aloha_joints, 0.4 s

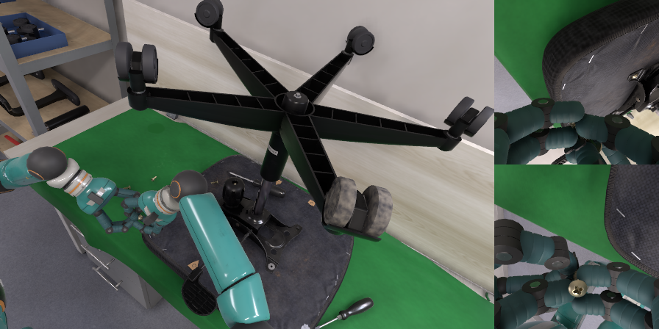R joints 90 66 -49 113 112 -74 139, 435 -64 125, -19 56 -81, 21 -78 -59, 0, tips 0 -9 129, 12 8 131, -12 3 128. L joints 69 34 -32 131 -129 82 64, 441 -56 112, 32 -68 -66, 86 -9 50, 0, tips 0 8 129, 12 -3 130, -12 -6 131. Torso joints 352. Camera 204 -435 747, 65 30 -69, 54 -83 15
[1.212, 0.596, -0.556, 2.288, -2.246, 1.435, 1.118, 0.00, 0.000, 0.008, 0.129, 0.012, -0.003, 0.130, -0.012, -0.006, 0.131, 1.578, 1.158, -0.847, 1.977, 1.953, -1.294, 2.422, 0.00, 0.000, -0.009, 0.129, 0.012, 0.008, 0.131, -0.012, 0.003, 0.128, 0.352]

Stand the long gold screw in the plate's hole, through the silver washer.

[1.212, 0.597, -0.555, 2.288, -2.245, 1.434, 1.117, 0.08, 0.000, 0.015, 0.129, 0.012, -0.013, 0.130, -0.012, -0.015, 0.131, 1.579, 1.158, -0.847, 1.977, 1.953, -1.294, 2.422, 0.00, 0.000, -0.005, 0.126, 0.012, 0.003, 0.128, -0.012, 0.003, 0.128, 0.352]
